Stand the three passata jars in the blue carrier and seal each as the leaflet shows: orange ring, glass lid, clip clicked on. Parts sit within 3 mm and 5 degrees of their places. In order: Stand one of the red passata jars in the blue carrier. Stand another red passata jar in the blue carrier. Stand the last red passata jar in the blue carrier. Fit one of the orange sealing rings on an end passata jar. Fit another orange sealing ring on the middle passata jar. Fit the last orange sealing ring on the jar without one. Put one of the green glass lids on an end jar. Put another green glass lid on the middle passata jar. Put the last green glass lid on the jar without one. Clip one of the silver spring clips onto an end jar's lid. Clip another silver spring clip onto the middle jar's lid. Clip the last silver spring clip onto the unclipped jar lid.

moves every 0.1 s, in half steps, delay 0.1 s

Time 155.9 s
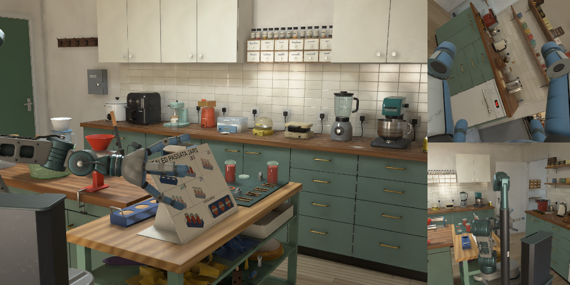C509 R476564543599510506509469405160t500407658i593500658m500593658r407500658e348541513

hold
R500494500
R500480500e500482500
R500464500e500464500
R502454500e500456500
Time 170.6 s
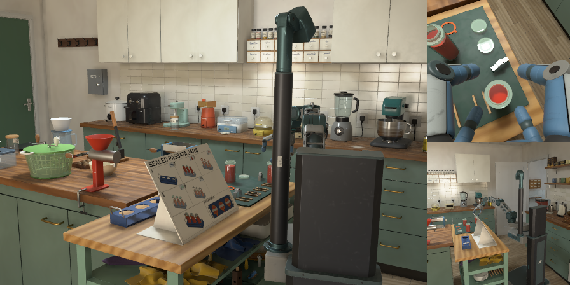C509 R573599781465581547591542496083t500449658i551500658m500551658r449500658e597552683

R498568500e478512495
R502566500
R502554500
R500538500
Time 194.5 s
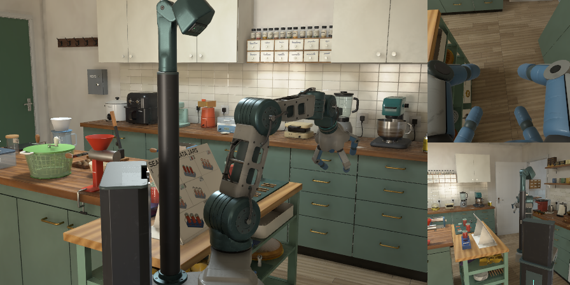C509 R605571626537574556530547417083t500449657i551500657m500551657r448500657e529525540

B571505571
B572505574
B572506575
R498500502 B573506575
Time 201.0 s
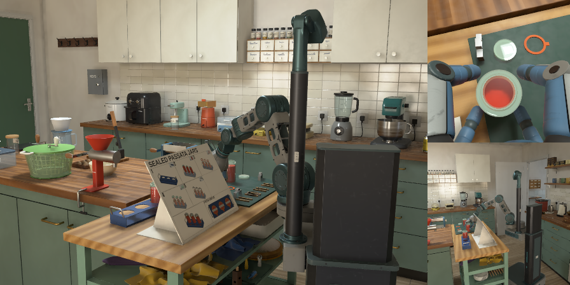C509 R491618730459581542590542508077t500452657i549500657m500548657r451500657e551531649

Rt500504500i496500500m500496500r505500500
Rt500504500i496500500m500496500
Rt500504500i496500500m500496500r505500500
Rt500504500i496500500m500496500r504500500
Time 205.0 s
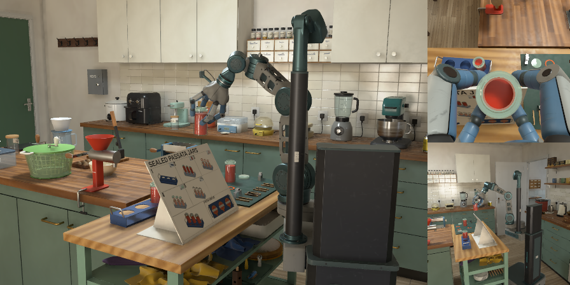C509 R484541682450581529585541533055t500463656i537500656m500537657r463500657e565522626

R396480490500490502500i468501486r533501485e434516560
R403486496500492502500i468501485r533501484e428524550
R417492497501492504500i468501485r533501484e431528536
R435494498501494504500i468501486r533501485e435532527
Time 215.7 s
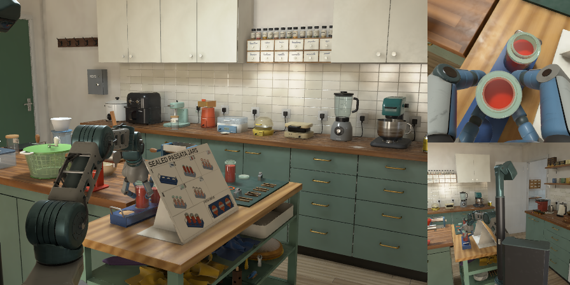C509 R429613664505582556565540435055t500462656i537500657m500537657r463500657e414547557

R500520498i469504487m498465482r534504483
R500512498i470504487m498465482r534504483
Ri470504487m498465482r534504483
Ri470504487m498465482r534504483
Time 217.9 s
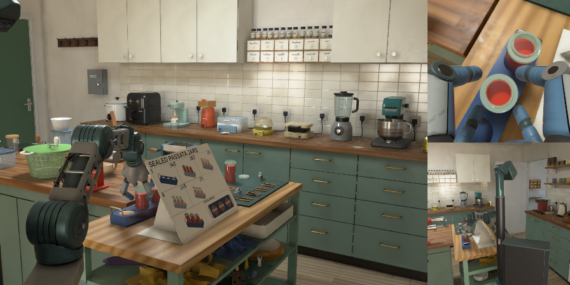C509 R429609664506582557565540435074t500453657i547500657m500547657r453500657e414546556

R502370498
R512370490502502498500
R525374479505506497500
R538382465507508495500
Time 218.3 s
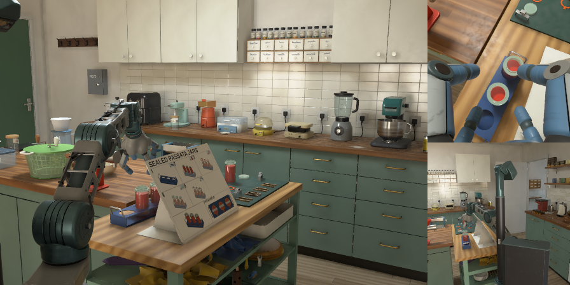C509 R430583663506582557565540435083t500449657i551500657m500551657r449500657e416545556

R553394454509510496500e507472469
R567408443511514496500
R573422434509516496500
R583442426507518497500
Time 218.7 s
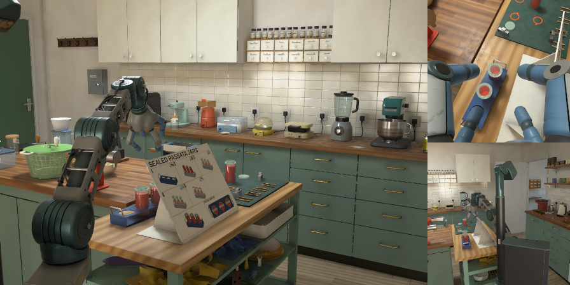C509 R441559654513577562561543433083t500448657i551500657m500551657r448500657e418538549

R592464424506520499500
R595494420504520501500
R593522420502520502500
R587550427500518502500
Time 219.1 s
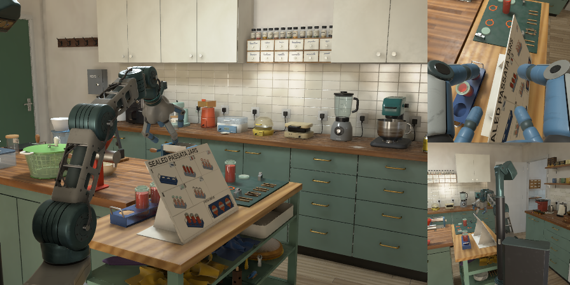C509 R460551637523574563551546428083t500448657i551500657m500551657r448500657e420529534

R580568433500514502500e497486454
R563570444500510502500
R548560455500508502500
R537544469
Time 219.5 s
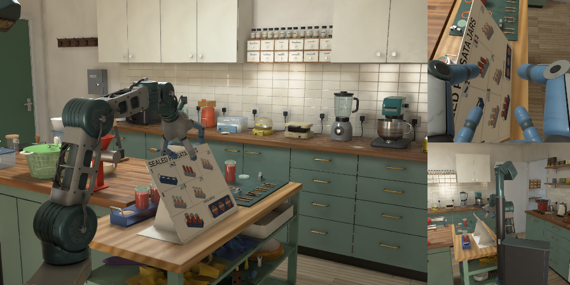C509 R477564623528574561543547423083t500448657i551500657m500551657r448500657e420525523

R527530479
R510514490
hold
R500500500
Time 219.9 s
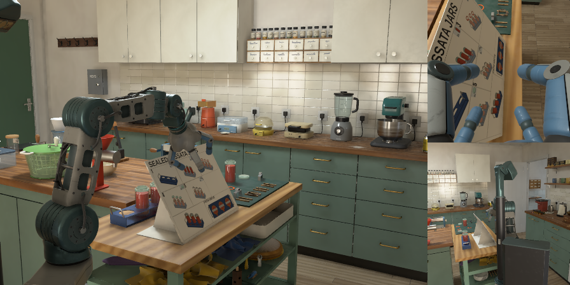C509 R483571618529574560541547422083t500448657i551500657m500551657r448500657e421524521

hold
hold
hold
B504500496
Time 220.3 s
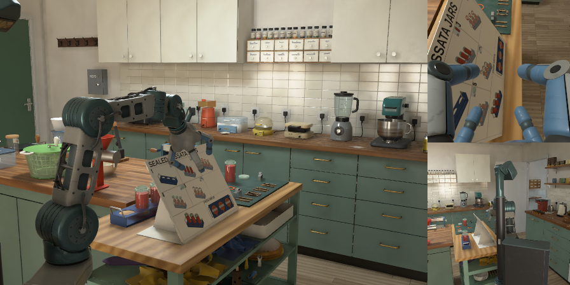C509 R483571618529574560541547422083t500448657i551500657m500551657r448500657e421524521

B515500485
B529499471
R511502498 B542498458
R509502498 B551498450
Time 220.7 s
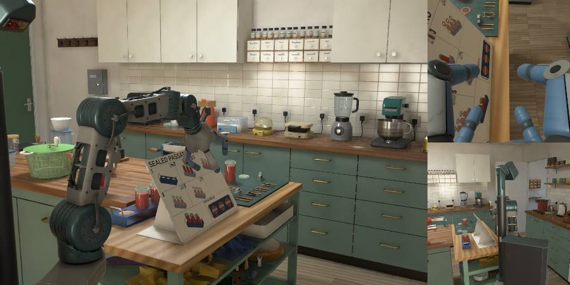C509 R501571615534574558536547419083t500448657i551500657m500551657r448500657e430524521

R505500497500500500500 B554498448
B552498448
R498498500 B546498454
B536499465
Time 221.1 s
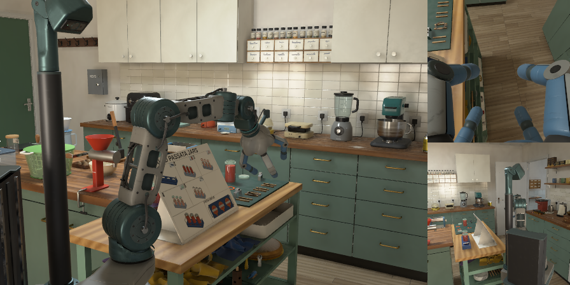C509 R548571601542574552522547415083t500448657i551500657m500551657r448500657e462524520

B522500480
R491498502 B508500495
R489496502 B504500503
B508500507
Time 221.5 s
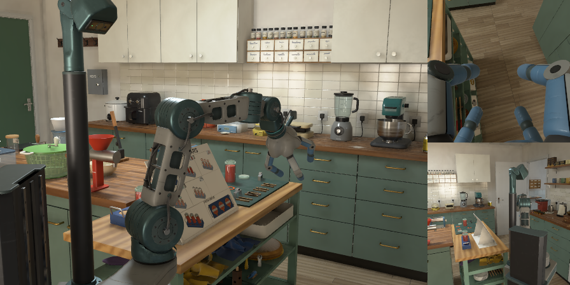C509 R562571595545574550518547414083t500448657i551500657m500551657r448500657e476524519

B514500511
B519500516
B525500520
R500500502 B530501525
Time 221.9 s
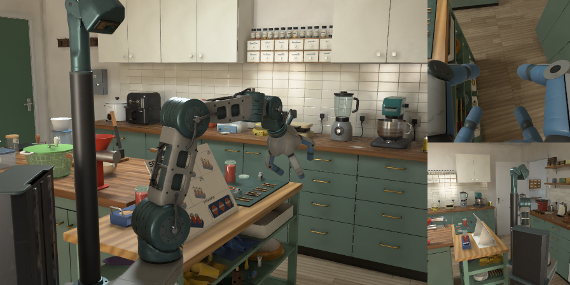C509 R564571600543574551521547414083t500448657i551500657m500551657r448500657e480524520

B534501529
B539501531
B544501533
R502502500 B548502538
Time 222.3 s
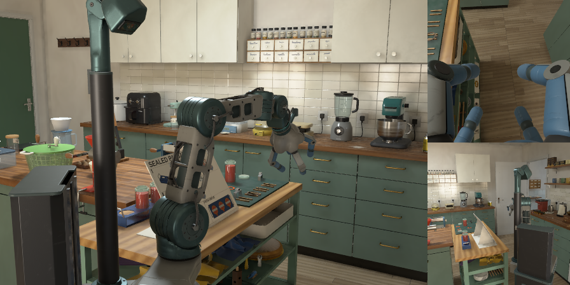C509 R568571613538574555529547417083t500448657i551500657m500551657r448500657e491524526

B551502542
B555502543
B559502545
R502500500 B562503549
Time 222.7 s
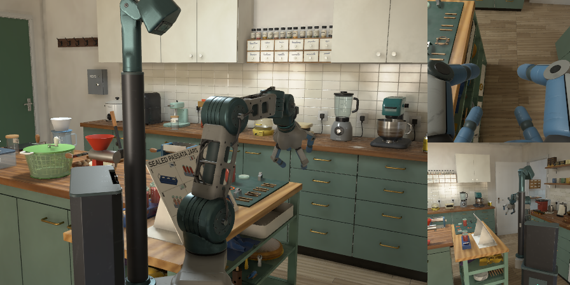C509 R571571632531574560539547421083t500448657i551500657m500551657r448500657e505524535

B564503551
B566503552
B569504553
B570504555
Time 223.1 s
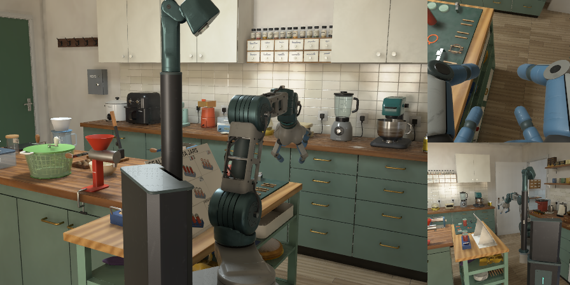C509 R571571656521574564552547428083t500448657i551500657m500551657r448500657e522524549

B571504554
B572504555
B573504556
B572504556
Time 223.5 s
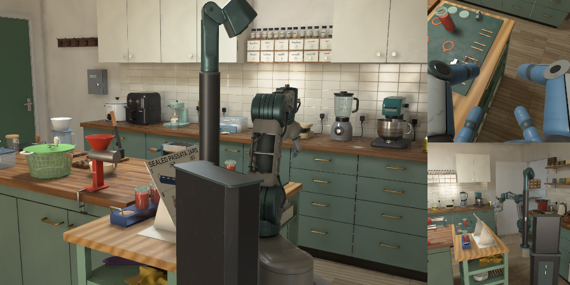C509 R568571682509574566563547439083t500448657i551500657m500551657r448500657e538524567

B572504556
B571504555
B570504554
B569504552
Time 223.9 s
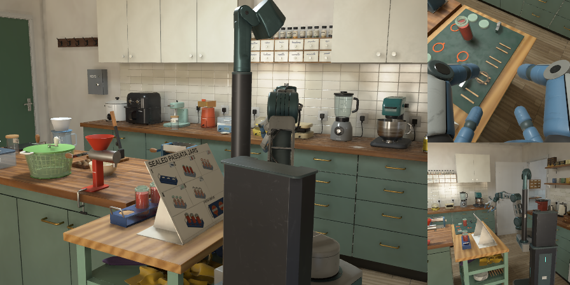C509 R560571707497574567573547451083t500448657i551500657m500551657r448500657e551524589

B567504551
B564503549
B561503547
B558503545
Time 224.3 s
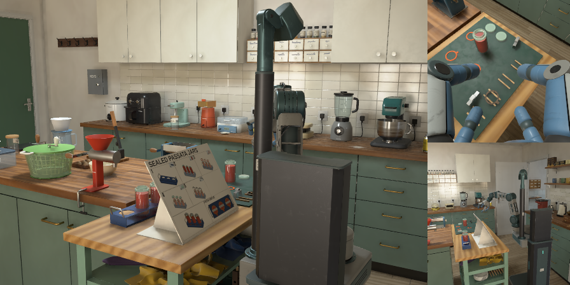C509 R550571728487574566580547463083t500448657i551500657m500551657r448500657e559524610

B555503543
B552503539
B548502536
B543502532
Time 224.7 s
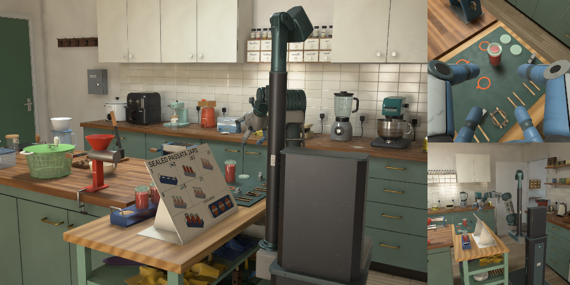C509 R537571744478574563584547474083t500448657i551500657m500551657r448500657e563524629

B539502530
R500498498 B535502526
B530501521
R502500500 B525501516
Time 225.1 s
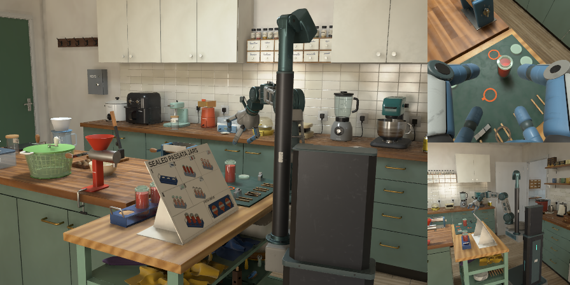C509 R528571754472574561587547482083t500448657i551500657m500551657r448500657e565524643

R502500500 B520501513
B514501510
R502498498 B509501506
hold
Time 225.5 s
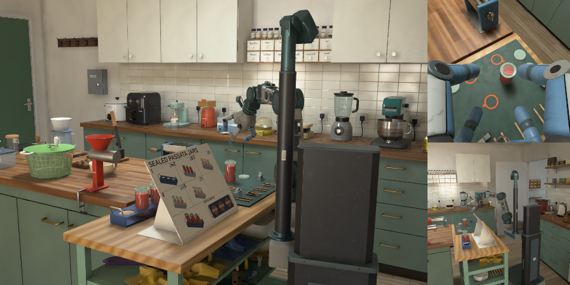C509 R524571759470574560587547486083t500448657i551500657m500551657r448500657e565524650

hold
hold
hold
hold
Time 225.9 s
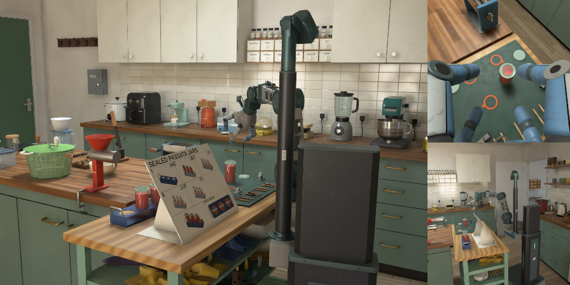C509 R525571759470574560587547486083t500448657i551500657m500551657r448500657e566524651

hold
hold
hold
R500500500
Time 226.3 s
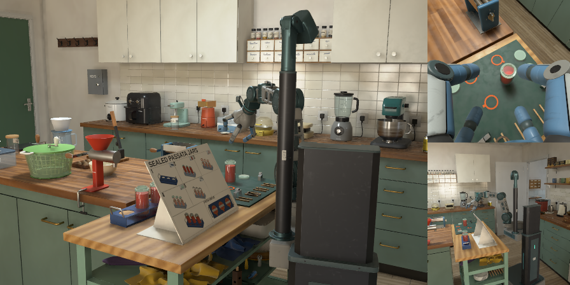C509 R524571759470574560587547486083t500448657i551500657m500551657r448500657e565524651

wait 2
R500508510498500498500 B500500500
R497518524497498495500
R493538543497496493500
R491558561498494491500
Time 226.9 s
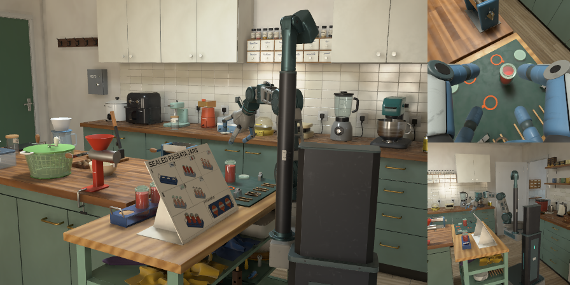C509 R524573761470575559588545486083t500448657i551500657m500551657r448500657e565525654

R490574576498490491500
R489582581497488493500
R490570576494488501500
R491552561491488506500
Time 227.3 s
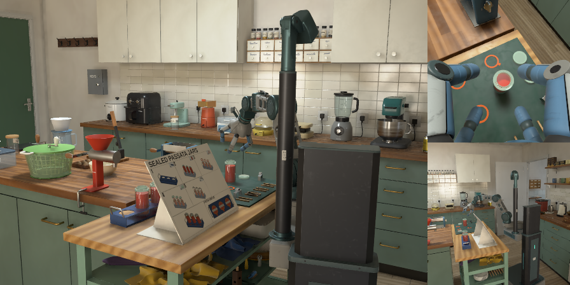C509 R522588776472579554592539491083t500448657i551500657m500551657r448500657e563533672

R498538538493492505500
R500530518497496503500
R497514505
R500504502500500502500
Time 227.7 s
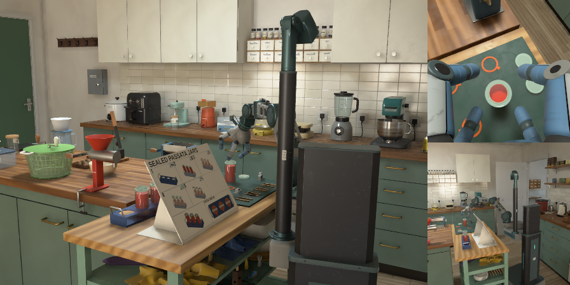C509 R521597785467581548591541494083t500448657i551500657m500551657r448500657e565541685

hold
hold
hold
hold
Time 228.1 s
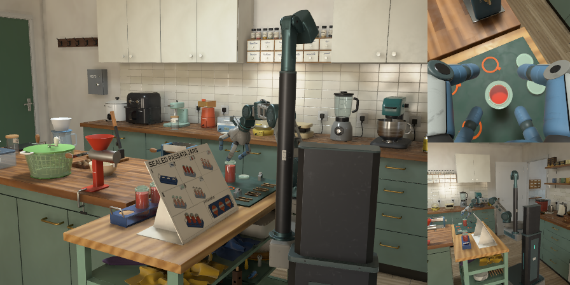C509 R520598785466581548591542494083t500448657i551500657m500551657r448500657e565541686

R500512500
R500528500
R500548500
R500564500
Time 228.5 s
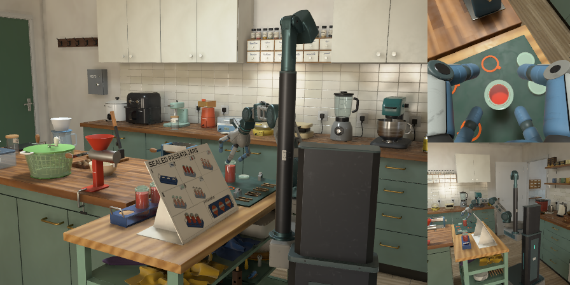C509 R520602785466581548591542494083t500448657i551500657m500551657r448500657e565542686

R500568500
R502560500
R500544498
R500528498
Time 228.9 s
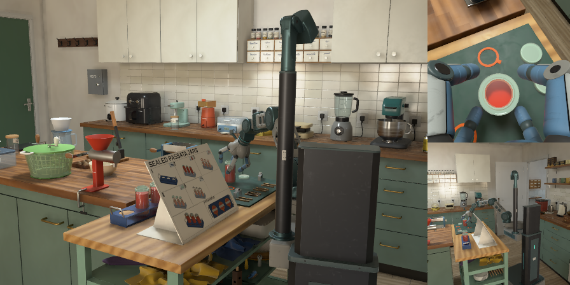C509 R520615785466581548591542494083t500448657i551500657m500551657r448500657e564544688

R500512500
hold
hold
Rt500505500i496500500m500496500r505500500
hold
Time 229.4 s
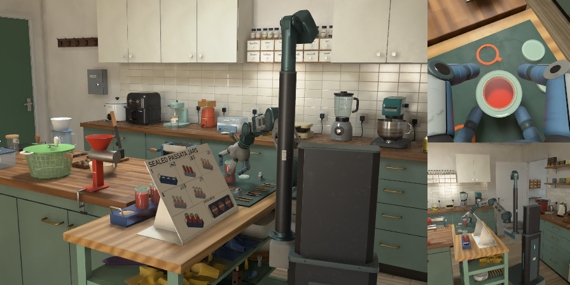C509 R520618785466581548591542494083t500449657i551500657m500551657r448500657e563545688

Rt500505500
Rt500505500i496500500m500496500r504500500
Rt500505500i496500500m500496500r504500500
Rt500505500m500496500r504500500
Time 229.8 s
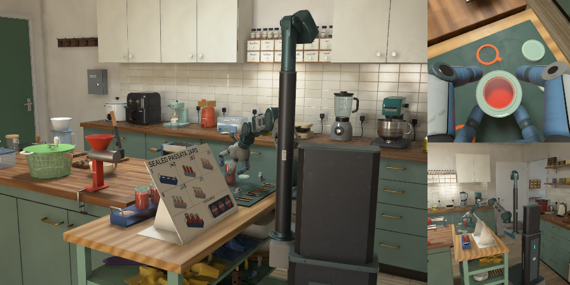C509 R520618785466581548591542494072t500455657i546500657m500546657r454500657e563545688

Rt500505500i496500500m500496500r504500500
Rt500505500i496500500m500496500r504500500
Rt500505500m500496500r504500500
Rt500499500i496500500m500496500r504500500
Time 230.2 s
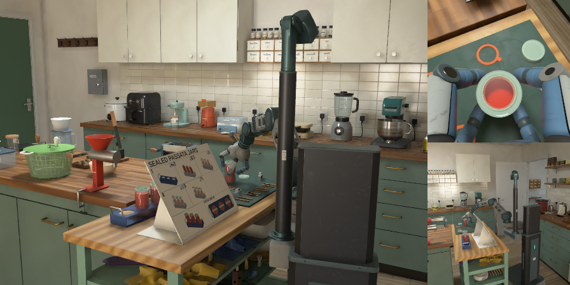C509 R520618785466581548591542494062t500461657i542500657m500542657r458500657e563545688

Rt500499500m500496501r504500501
Ri501500501m500501501r504500501
Rt500505499i495500499m500495499r505500499
Rt500514495i481500494m500481493r518500493
Rt500522491i468500487m500469486r530500486
Rt500523491i466500485m500466484r534500484
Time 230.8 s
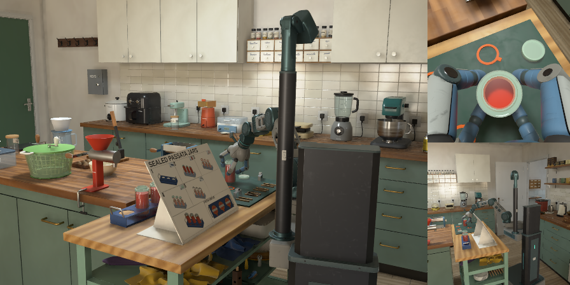C509 R520618785466581548591542494057t500463657i539500657m500539657r463500657e563545688

R500500500
Rt500521492m500467485r532500485
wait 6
Re513490507
Re520486510
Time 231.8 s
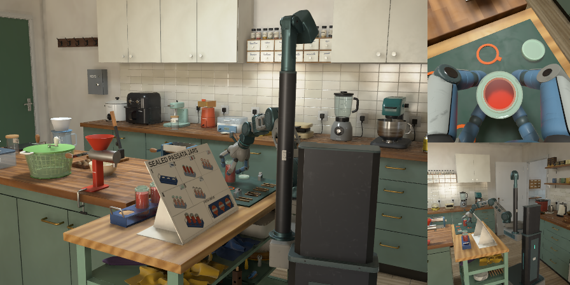C509 R520618785466581548591541493055t500464656i538500657m500538657r463500657e563545688

Re521488509
Re519492508
Re521496509
Re521498509
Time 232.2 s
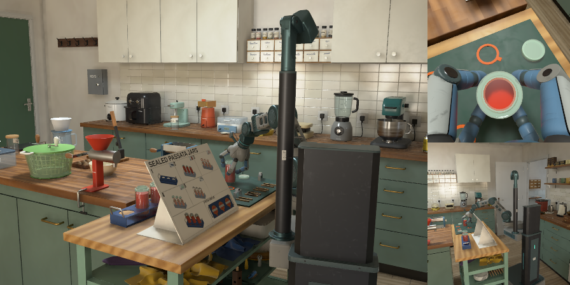C509 R520618785467581548591541493055t500464656i538500657m500538657r463500657e567543690

R500494500
R500482500
R502466492
R503452476
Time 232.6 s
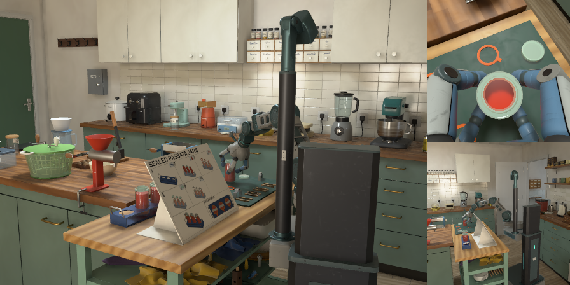C509 R520616785466581548591542494055t500464656i538500657m500538657r463500657e570542691

R499440457500498500500
R486430442
R476424429500496500500
R471418424
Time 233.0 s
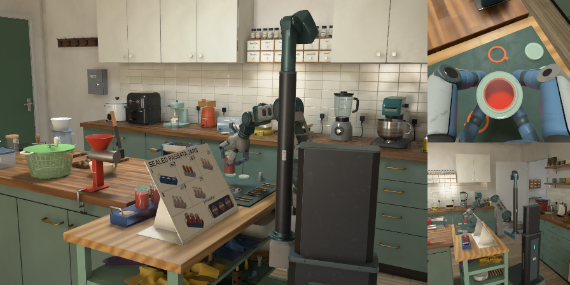C509 R519603775466581548591542495055t500464656i538500657m500538657r463500657e571535682

R469416424500496500500
R469416424500496500500e508472442
R469416424498496498500
R473414425498496500500i468501485m499467485r532501485
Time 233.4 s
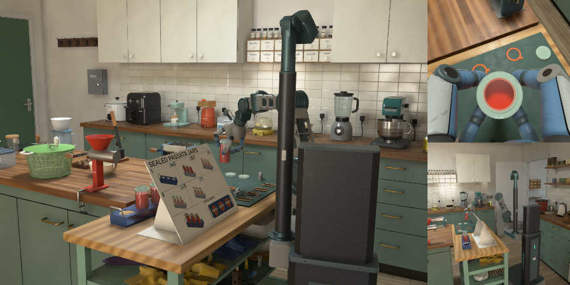C509 R512585759464580547591542497055t500464656i538500657m500538657r463500657e572527668

R471414424500496500500i468501485m499467485r532501485
R471414424500496500500i468501485m499467485r532501485
R470416422500494500500i468501485m499467485r532501485
R472418420i468501485m499467485r532502485
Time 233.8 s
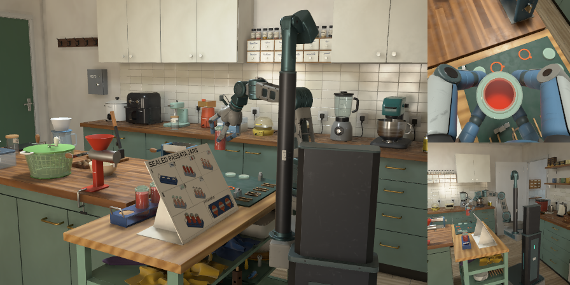C509 R506567743463581546591542500055t500464656i538500656m500538657r463500657e573524657

R472418418498496500500i468502485m499467485r532502485
R469422416498494500500i468502485m499467485r532502485
R469428414i468502485m499467485r532502485
R469434407500496500500i468502485m498467485r532502485
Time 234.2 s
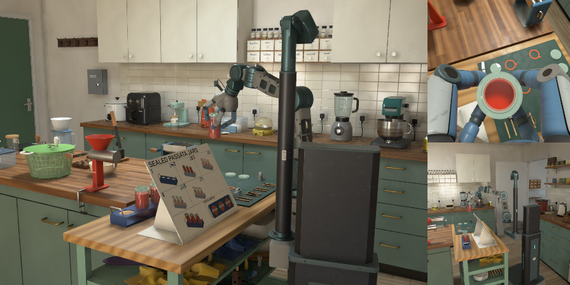C509 R500551726461581544591542503055t500464656i538500656m500538657r463500657e572523648

R466442401500494500500i468502485m498467485r532502485
R466454399500494498500i468502485m498467485r532502485
R466468399500496498500i468502485m498467485r532502485
R466482399i468502485m498467485r532502485
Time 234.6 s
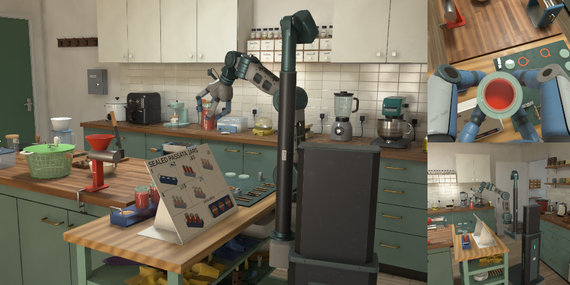C509 R493540706460581543591542507055t500464656i538500656m500538657r463500657e565522636

R472492410500498500500i468502485m498467485r532502485
R477498428i468502485m498467485r532502485
R483502447500498498500i468502485m498467485r532502485
R488502461i468502485m498467485r532502485
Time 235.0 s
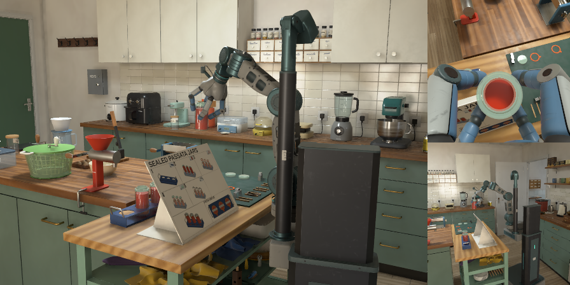C509 R486538688459581542590542508055t500464656i538500656m500538657r463500657e557522621

R495500476i468502485m498467485r532502485
R500500492i468502485m498467485r532502485
Ri468502485m498467485r532502485
Ri468502485m498467485r532502485
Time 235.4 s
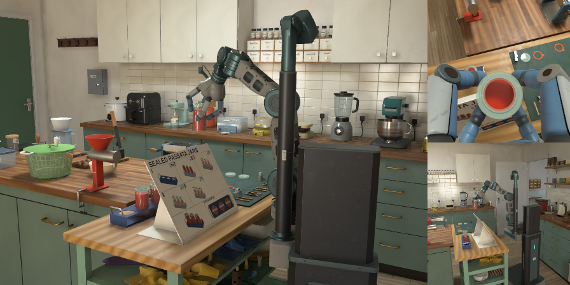C509 R485538684459581542591541509055t500464656i538500656m500538657r463500657e555522615

Ri468502485m498467485r532502485
Ri468502485m498467485r532502485 B499500499
Ri468502485m498467485r532502485 B494500495
Ri468502485m498467485r532502485 B487500490
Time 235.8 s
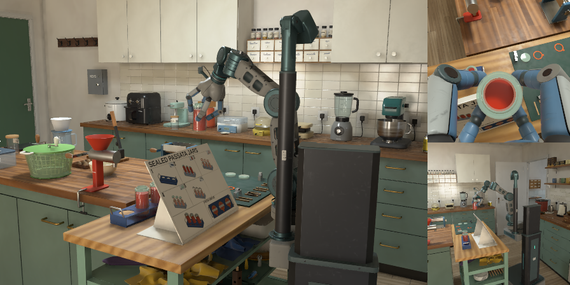C509 R485539684459581542591541508055t500464656i538500656m500538657r463500657e554522615

R501498496i468502485m498467485r532502485 B480500484
Rt500520492i468502485m498467485r532503485 B474500479
Ri468503486m498467485r532503485 B468501474
Ri468503486m498467485r532503485 B461501469
